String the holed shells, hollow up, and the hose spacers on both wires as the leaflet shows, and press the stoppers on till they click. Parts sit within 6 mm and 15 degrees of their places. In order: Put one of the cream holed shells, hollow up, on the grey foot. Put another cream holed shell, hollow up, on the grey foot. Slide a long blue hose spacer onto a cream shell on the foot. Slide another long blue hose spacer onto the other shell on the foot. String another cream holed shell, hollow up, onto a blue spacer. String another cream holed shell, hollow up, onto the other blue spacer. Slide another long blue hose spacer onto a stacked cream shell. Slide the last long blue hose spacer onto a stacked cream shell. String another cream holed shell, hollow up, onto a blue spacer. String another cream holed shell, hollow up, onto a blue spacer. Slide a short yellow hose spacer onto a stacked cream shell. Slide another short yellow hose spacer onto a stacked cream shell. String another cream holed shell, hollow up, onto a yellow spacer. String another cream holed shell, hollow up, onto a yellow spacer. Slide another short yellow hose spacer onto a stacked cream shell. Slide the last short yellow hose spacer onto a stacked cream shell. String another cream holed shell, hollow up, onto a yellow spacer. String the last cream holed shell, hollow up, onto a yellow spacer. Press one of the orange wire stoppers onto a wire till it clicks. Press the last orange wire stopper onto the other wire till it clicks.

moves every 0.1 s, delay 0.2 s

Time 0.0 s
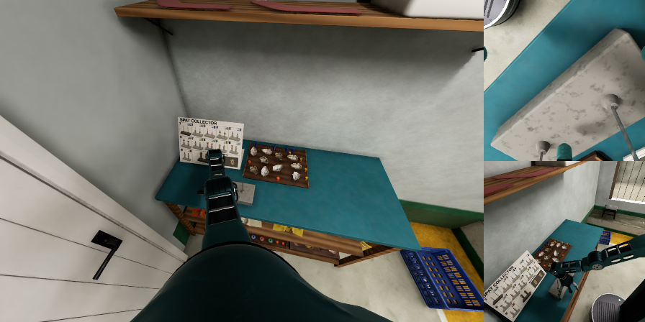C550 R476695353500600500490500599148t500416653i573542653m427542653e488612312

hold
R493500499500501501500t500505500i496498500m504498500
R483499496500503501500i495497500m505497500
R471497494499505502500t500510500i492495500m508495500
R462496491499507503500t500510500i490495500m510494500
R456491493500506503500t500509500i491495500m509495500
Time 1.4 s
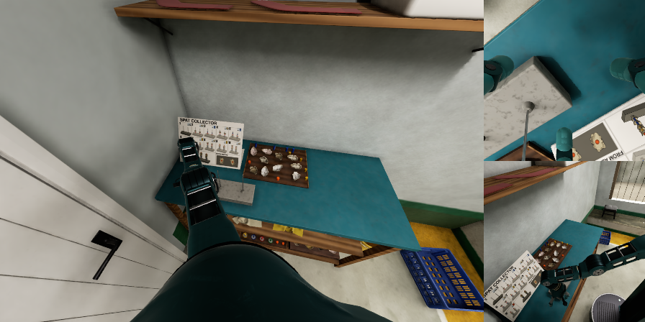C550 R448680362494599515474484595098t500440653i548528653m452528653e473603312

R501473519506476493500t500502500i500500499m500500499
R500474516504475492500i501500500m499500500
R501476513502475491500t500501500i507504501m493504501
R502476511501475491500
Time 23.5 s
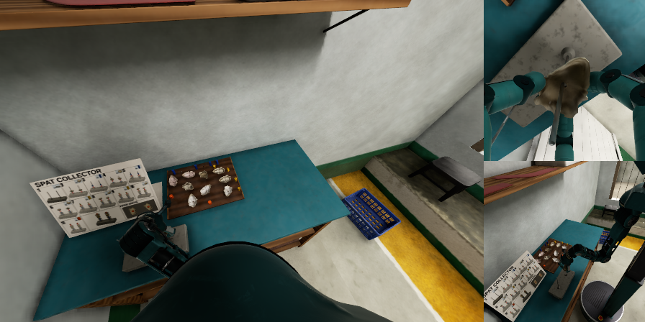C550 R426670295494600505556507417042t500471652i525514652m474515652e488648252

R500503500t500499500i501501500m499501500
Rt500499500i502501500m498501500
Rt500498500i502501500m498501500
Rt500495500i504503500m496502500
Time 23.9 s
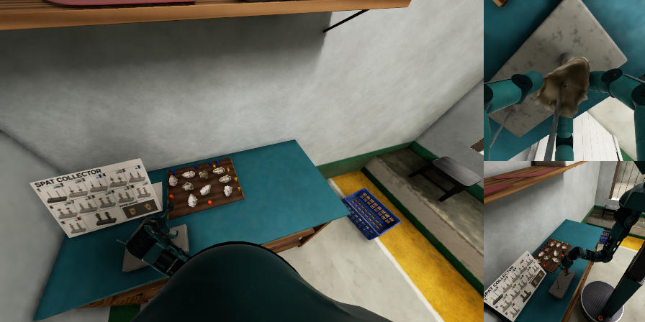C550 R426674295493600505555508417045t500469653i526515652m473516652e491649250

Rt500493500i507504500m494503500
Rt500494500
hold
hold
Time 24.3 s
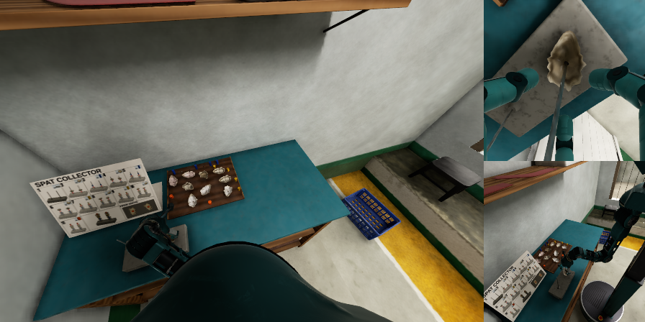C550 R426674295493600505556508417057t500463653i531518652m468518652e492649250

hold
hold
R500498500
R500487500
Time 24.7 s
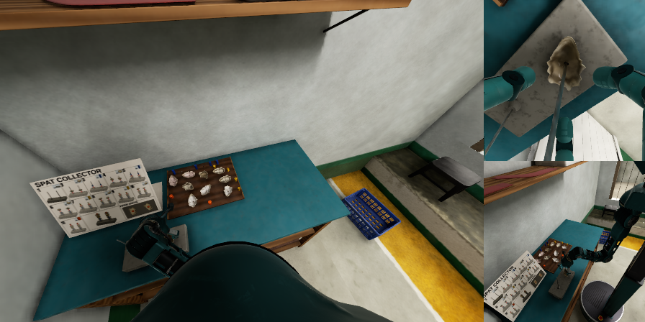C550 R426674295493600505556508417062t500461653i534520652m466519652e492649250

R500473500
R500461500
R500457502
R500462509499504500500
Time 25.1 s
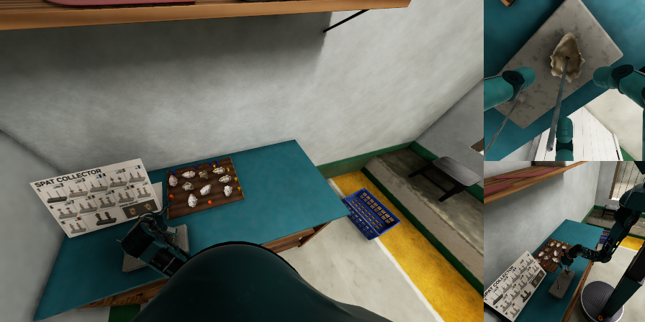C550 R426667295493600505555508417062t500460653i534520652m466519652e489648251

R500472517499508499500
R501493527499513499500
R503512535498517499500t500501500
R504522538498518499500
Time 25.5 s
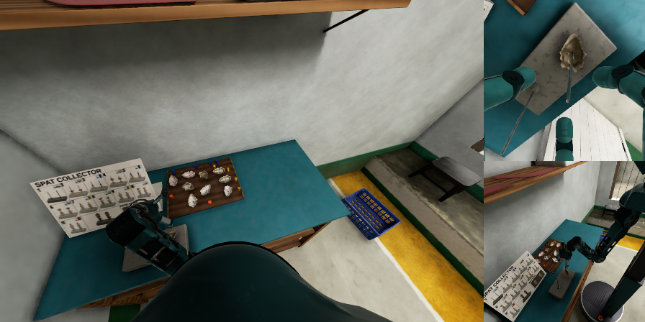C550 R426652300493600505549508413062t500460653i534520652m466519652e479644258

R504524538499518499500
R505526538500518499500i499500500
R506528537500518499500
R508529537499518499500
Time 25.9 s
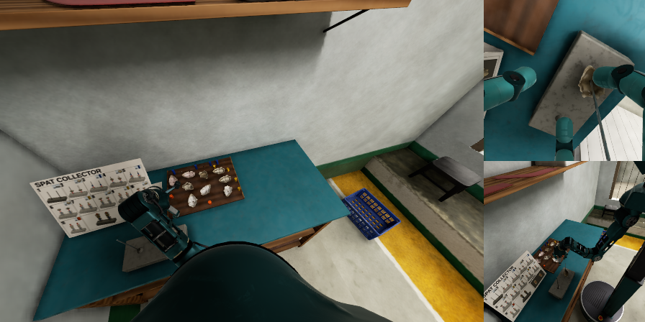C550 R428662316496600503524504403061t500461653i534520652m466519652e477643263

R509530537499518500500
R512531536500517500500
R514530533500517499500
R515528528499516499500
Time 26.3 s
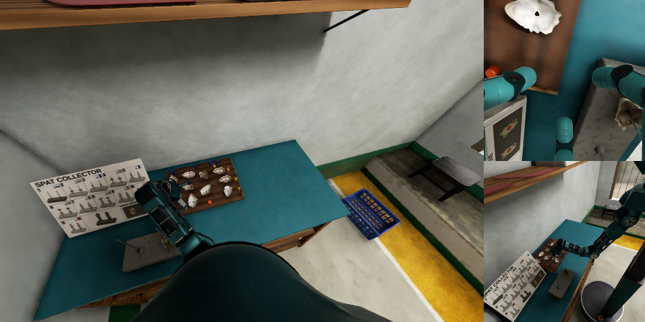C550 R431674332498600501497501400061t500461653i533519652m466519652e476640270

R516525523500514499500
R516520516500512500500
R515514510500509500500
R509507504500505500500
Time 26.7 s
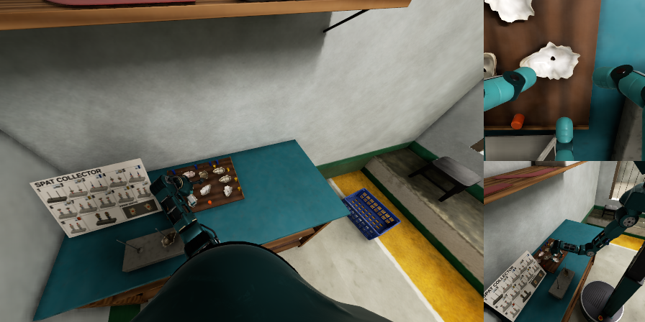C550 R438686343500600500475500403061t500461653i533519652m466519652e476638276

R504503501
hold
hold
R498508501
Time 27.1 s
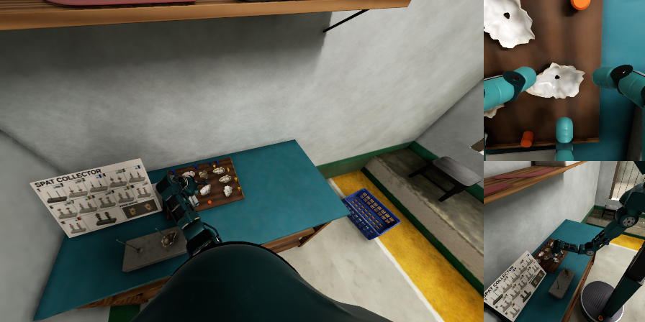C550 R441689345500600499469499405061t500461653i533519652m466519652e477637277

R496517501t500502500i498499500m502499500
R497520501t500503500i497498500m503498500
R499518501t500507498i493496498m507496498
R500513500t500501500i499500500m501500500
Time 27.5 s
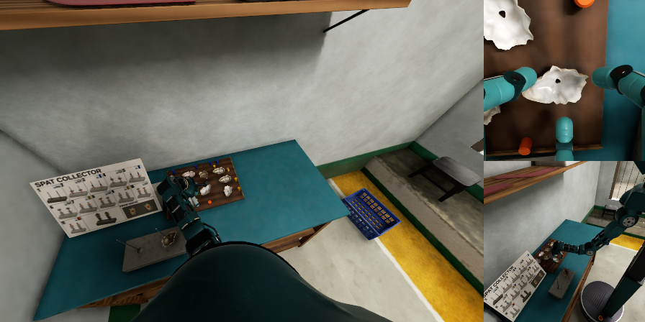C550 R440693345500600499469499405059t500462653i532519652m467519652e476637278

R500508500
R500504500t500497501i503502501
hold
hold
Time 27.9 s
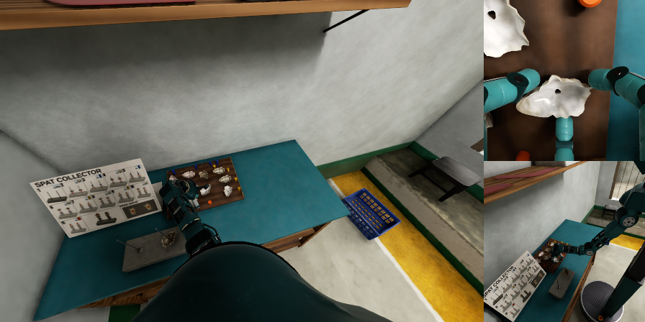C550 R440699346500600499469499405054t500465652i530518652m469518652e476637278

Rt500503500i498499500m502499500
Rt500505500i496498500m503498500
Rt500505500
Rt500505500i496498500m503498500
Rt500505500i496498500m503498500
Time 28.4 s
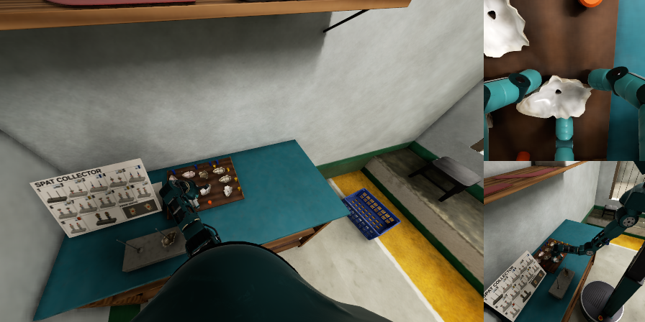C550 R440699346500600500469500405050t500468653i529517652m471517652e476637278

Rt500505500m503498501
R500499500t500500499i496498500m499501500
R500496500t500503499i497498499m504498499
R500493500t500507497i493496497m509495496
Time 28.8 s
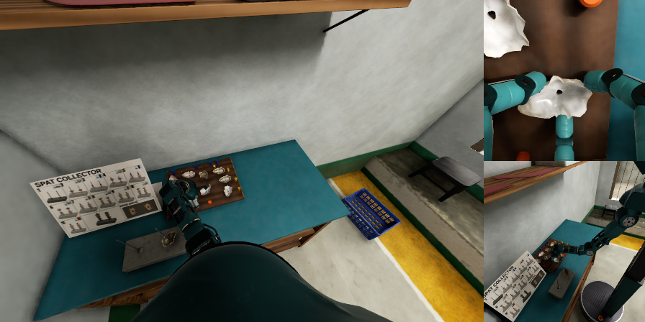C550 R440699346500600500469500405044t500471653i526515652m473516653e476637278

R500487500i493496497
R500481500
R500477500
R501477500
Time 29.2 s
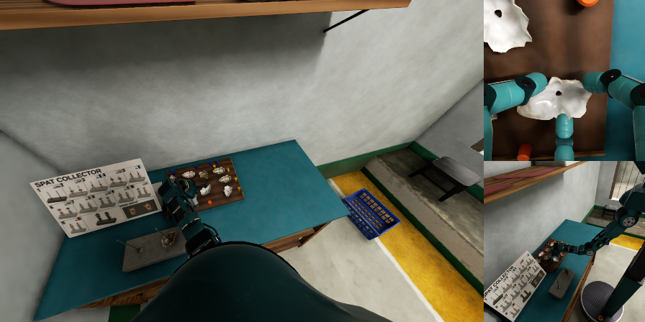C550 R440695346500600500469500405041t500472652i525514652m473515652e476637278

R501485500
R500495500
hold
hold
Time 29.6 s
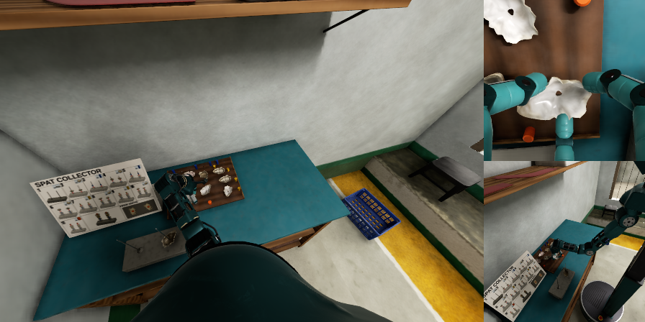C550 R440687346500600500469500405041t500473652i524514652m473515652e476637278

R496488494500496499500
R492474486500492499500
R487465479499489500500
R484461473498486499500
R482459470498484499500
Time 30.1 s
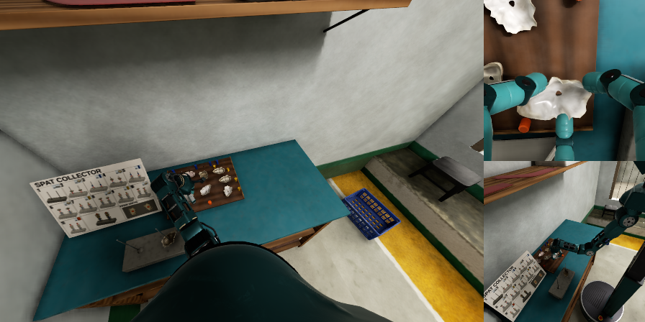C550 R439681343501600500474500403041t500473652i524514652m473515652e476637276

R480459468498483499500
R479460466498482499500
R478461465497482499500
R478464464497482499500
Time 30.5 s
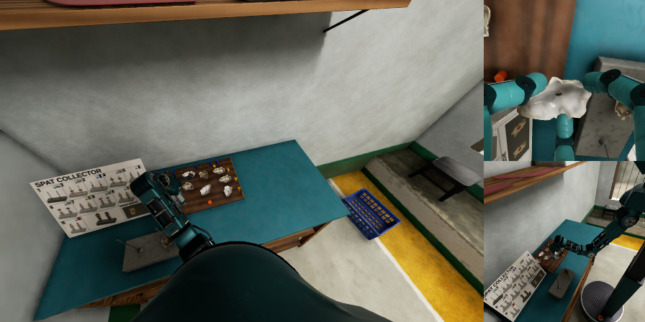C550 R431664330502600498497498400041t500473652i524514652m473515652e472637274

R478468464498481499500
R479474466498482499500
R481480468498484499500
R483487473498487499500
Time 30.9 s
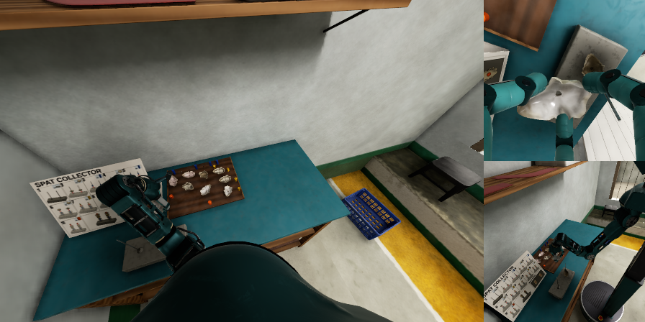C550 R423650317504600497520496402041t500473652i524514652m473515652e464634271

R487493479499490499500
R493497489499494500500
R498499496
hold
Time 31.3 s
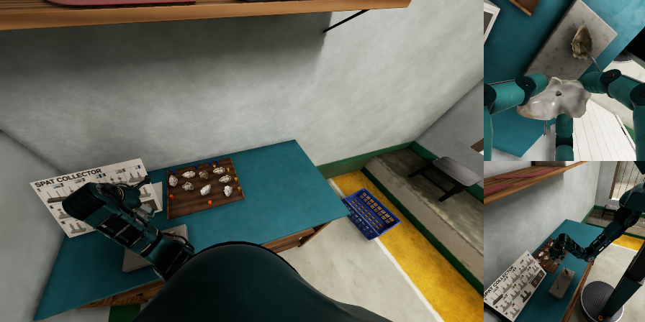C550 R415643303506600496543494410041t500473652i524514652m473515652e459632268

hold
hold
Ri493498498m508494498
Rt500505499i493498498m508494498
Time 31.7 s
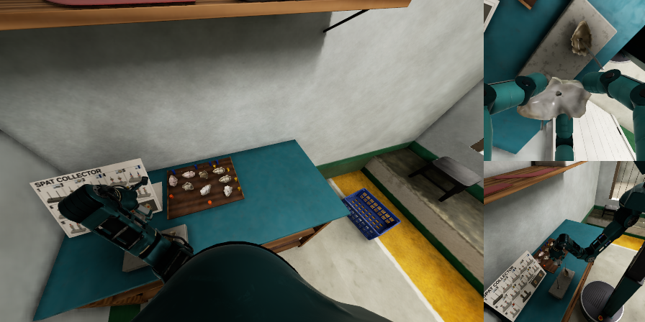C550 R414642302506600496545493411041t500473652i524514652m473515652e458632267

Ri493498498
Ri493498498m508494497
R495500497500499500500t500506498i493498498m508494497
R486500491500497500500i493498498m508494497
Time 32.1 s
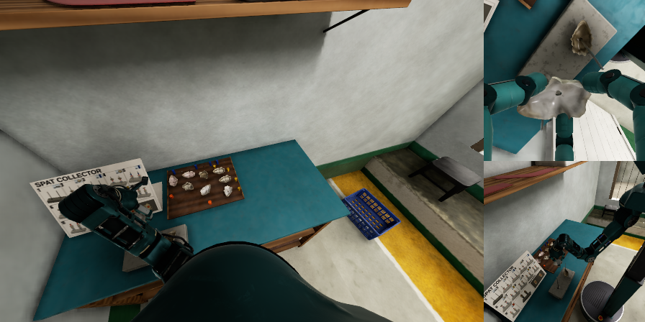C550 R414642302506600496545493411041t500472652i524514652m473515652e458632268

R477499485500495500500i493498498m508494497
R470499481500493501500i493498498m508494497
R468500480500492501500i493498498m508494497
R471500481499493501500i493498498m508494497
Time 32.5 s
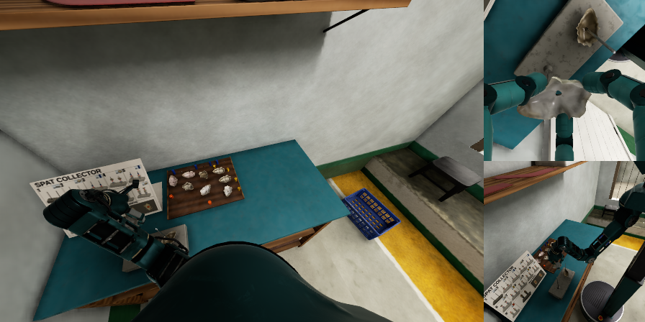C550 R409642298506600496548493413041t500472652i524514652m473515652e455631266

R475499483499495501500i493498498m508494497
R480499486500496501500i493498498m508494497
R486500491500497500500i493498498m508494497
R494500496i493498498m508494497
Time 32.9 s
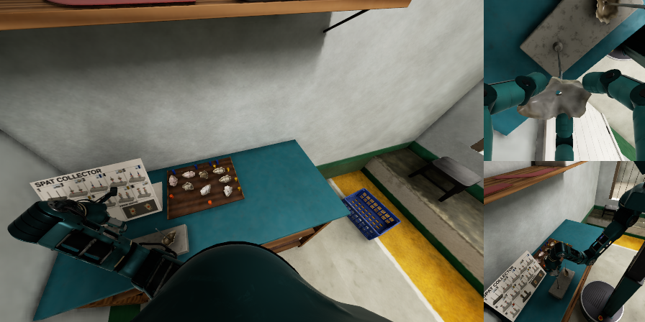C550 R395642290506600496557493418041t500472652i524514652m473515652e450627262

Ri493498498m508494496
R500500500500500501500i494498498m508494496
Ri494498498m508494497
Ri494498498m507494497
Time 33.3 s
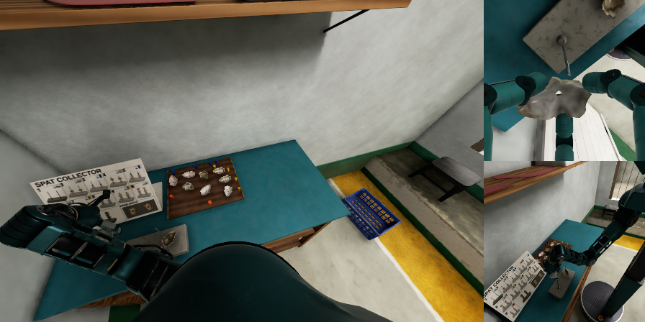C550 R393642288506600496559493420041t500472652i524514652m474515652e448626261

Ri494498498m507494497
Ri494498498m508494497
Ri494498498m508494497
Ri494498498m508494497
Ri494498498m508494497
R502501500500501500500i494498498m508494497
R506505500500503500500i494498498m508494497
R509509499501505501500i494498498m508494497
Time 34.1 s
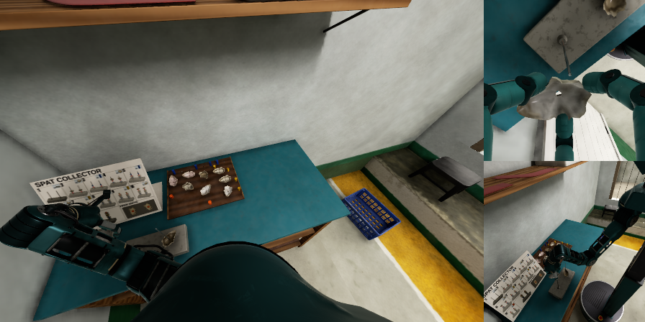C550 R393642288506600496559493420041t500472652i524514652m474515652e448626261

R510508499501505501500i494498498m508494497
R508505499500504501500i494498498m508494497
R504503500500502500500i494498498m508494497
R501501500i494498498m508494497
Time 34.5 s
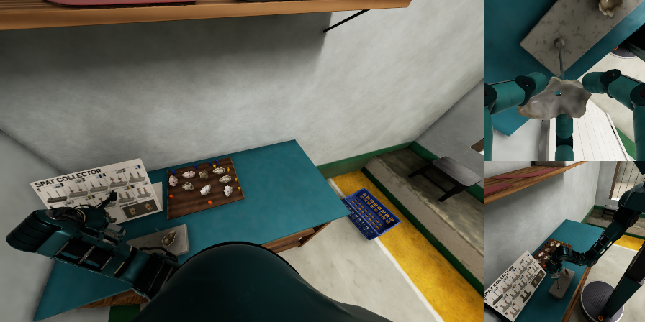C550 R396645288505600496554494416041t500472652i524514652m474515652e451629260

Ri494498498m508494497
Ri494498498m508494497
R500501500i494498498m508494497
R501504500i494498498m508494497
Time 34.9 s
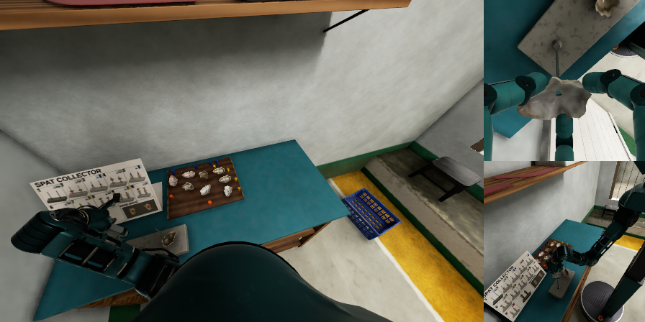C550 R397646288504600496553494415041t500472652i524514652m474515652e452630259

R501507500i494498498m508494497
R500507500i494498498m508494497
R500506500i494498498m508494497
R500506500i494499498m508494497
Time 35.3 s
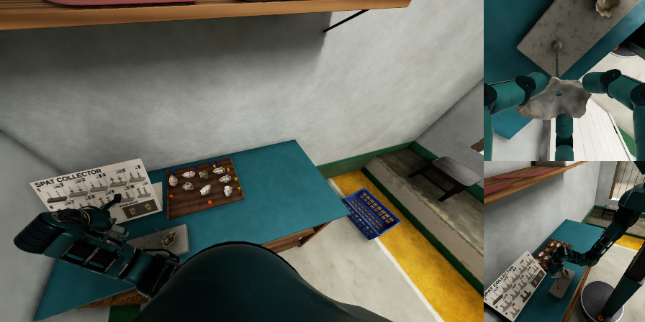C550 R397648288505600496553494415041t500472652i524514652m474515652e453630259

R500504500i494499498m507494497
R500502500i494499498m507493497
Ri494499498m508493497
Ri494499498m508493497
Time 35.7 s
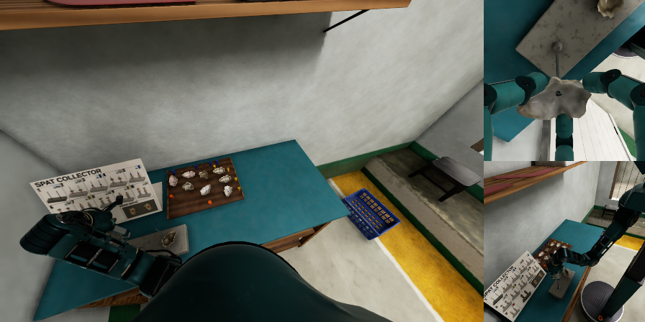C550 R397650288505600496553494415041t500472652i525514652m474515652e454631259

Ri494499498m507493497
R501505500i494499498m507494497
R501519500i494499498m507493497
R500531500i494499498m507493497
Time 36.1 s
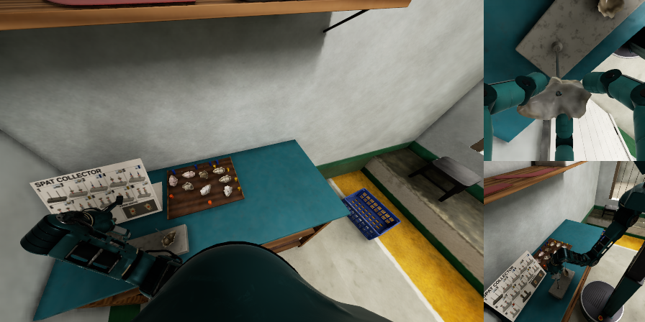C550 R397650288504600496553494415041t500472652i525514652m474515652e454631259

R500535500i494499498m507493497
R500535499i494499498m507493497
R500535499i494499498m507493497
R500530500t500504499i496499499m504496499
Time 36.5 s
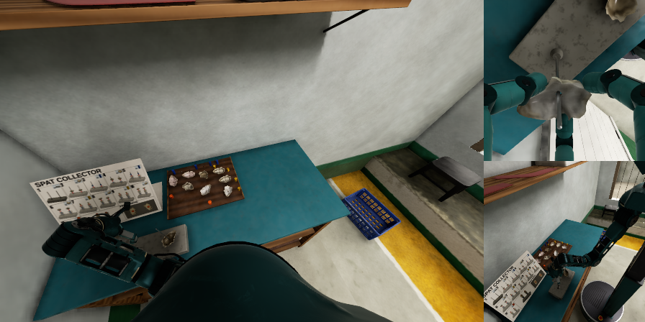C550 R397663288505600496553494415041t500472652i525514651m474515651e458635257

R501518500t500501500i499500500m501499500
R500507500t500499500i501500500m499500500
Rt500498500i501501500m499501500
Rt500498500i502501500m499501500
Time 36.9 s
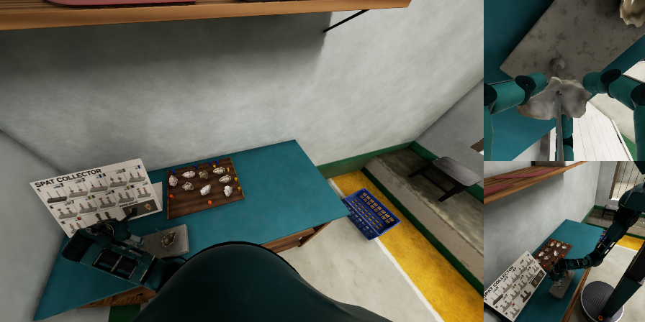C550 R397674287505600496553494415043t500472653i525514652m473516652e463638256

Rt500498500i503501500m498501500
Rt500492500i507504500m494504500
Rt500491500
Ri505503500m497502500
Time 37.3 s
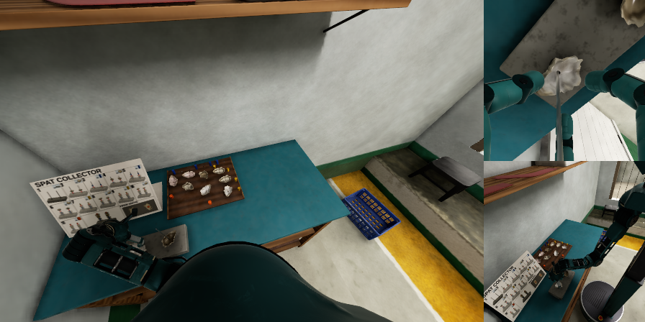C550 R397674287505600496553494415047t500469653i527516652m471517652e463638256

Ri503502501
hold
hold
hold
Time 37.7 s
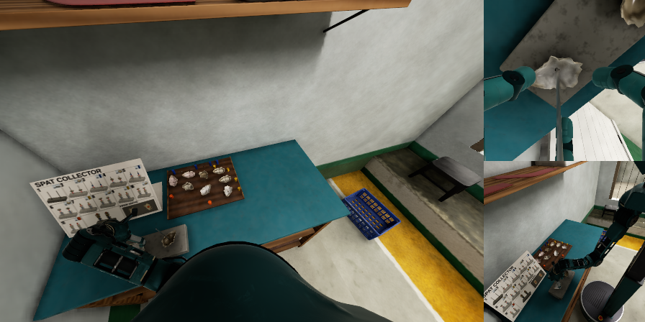C550 R397674287505600496553494415062t500461653i534519652m466520652e463638256

R500486500
R500472500
R500460500
R500454502
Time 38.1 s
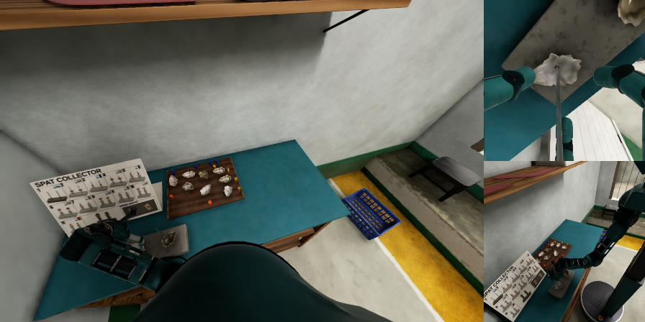C550 R397670287504600496553495415062t500460653i534520653m466520652e462637256

R501453509501501501500
R502456519501503502500
R502464533501505503500
R503470544502506504500t500503500i498499500m502499501
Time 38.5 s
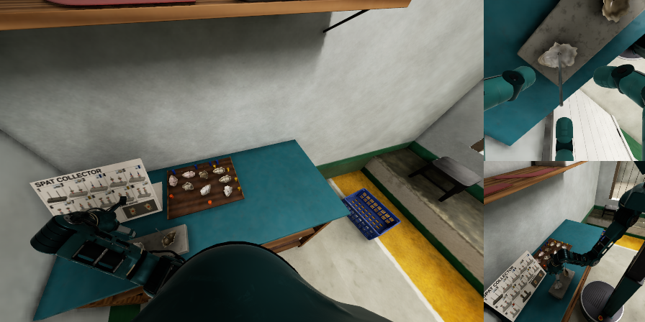C550 R397653289503600497553496415062t500460653i534520653m466520652e456633259

R504475548503506504500t500504499i496497499m504498499
R504478548503506504500t500502500i498499500m501499500
R503479548503506504500t500505500i496497500m504498500
R503479549504506504500t500507500i494496500m506497500
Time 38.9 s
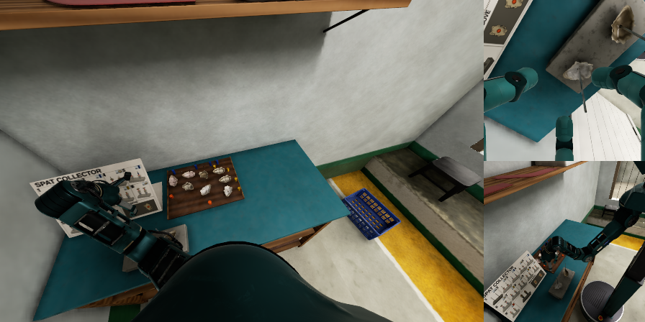C550 R398638308497600500545502411057t500463652i532518652m469518652e451626269

R503480550504505504500t500501500i499499500m501499500
R503481550504505504500t500504499i494497499m506497499
R504482551504505503500t500502500i498499500m501499500
R504483550505504503500t500508500i493496500m506496500
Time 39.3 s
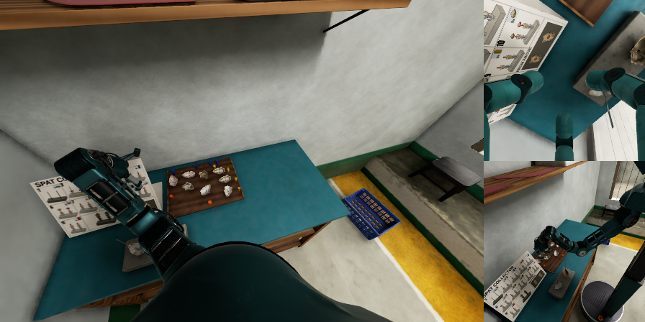C550 R399630330491599505537508407048t500468652i528516652m472516652e450619280

R503484550505504504500t500509501i497498501m508496501
R503484550505504504500t500504500i496498500m504498500
R503485551505504503500t500504500i495497500m504498500
R503487551505503503500t500503498i495497498m504498498
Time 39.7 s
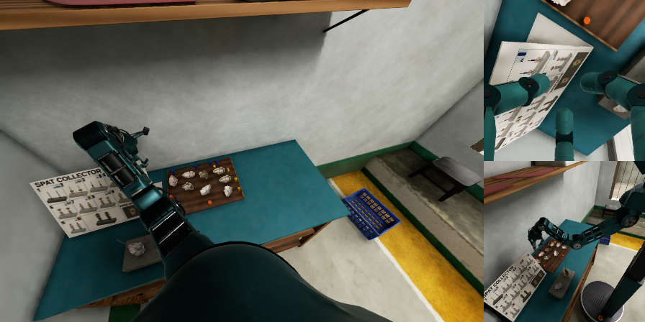C550 R400623349488599511531514406035t500475653i523513653m477513652e451610291

R503489550506502503500t500502500i498499500m502499500
R503490549506502503500t500502499i498499499m502499499
R503492544505502502500t500504499i494497498m505497498
R502494538504502502500t500501500i499499500m501499500
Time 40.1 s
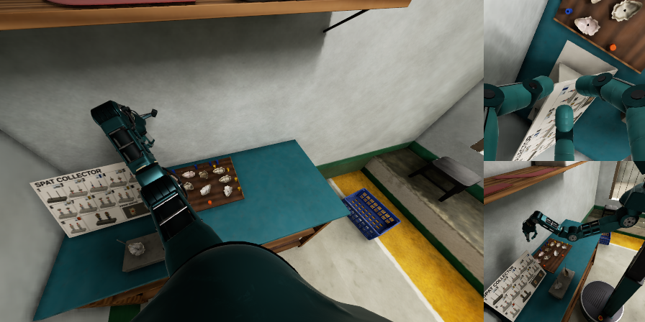C550 R401617374485597519526522406026t500479652i519511652m482511652e452598302

R501497531504501502500t500502500i496498499m504498499
R501498524503501501500t500497502i503502502m497502502
R500499513t500497501
hold
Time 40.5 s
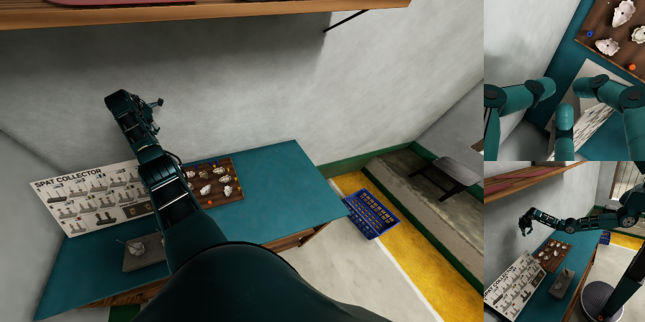C550 R402615390483596524523527407019t500482652i515509651m485509651e454585309

Rt500499500
hold
hold
hold
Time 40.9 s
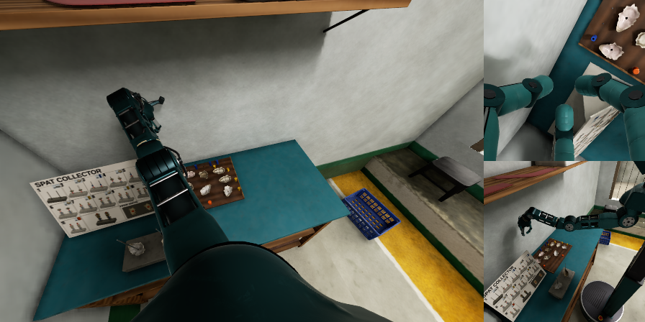C550 R402615392483595525522528407026t500479653i518510653m482511653e454581310

R500501500
R500504500e501506499
R500508500e500511500
R500513500e500514499
R500516500e501517499
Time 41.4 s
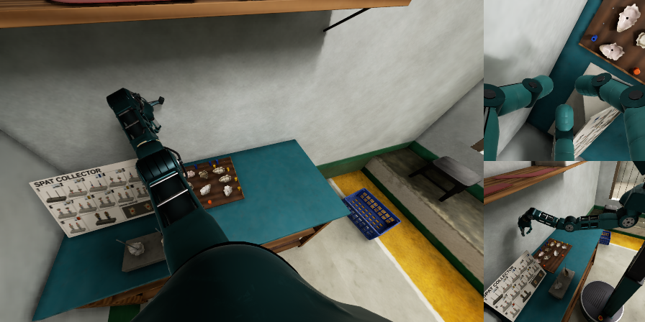C550 R402615392483595525522528407026t500479653i518510653m482511653e454581310

R500520500e501521499
R500525500e501525500
R500528500e501527499
R500529500e501527499
